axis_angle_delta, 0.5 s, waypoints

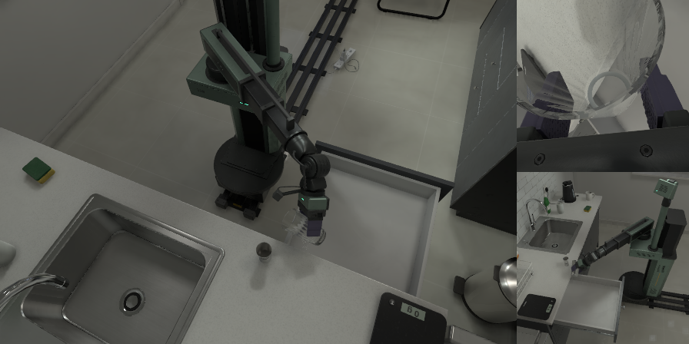R 542 531 981, 69 21 -69, -54 -49 -69, 61. Camera 882 586 1872, -44 -26 -86, -41 91 -7

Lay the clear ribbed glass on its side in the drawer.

position: -1.5 0.4 -0.7; rotation: 0.56 0.29 -0.78 21.8; gripper: 5.1
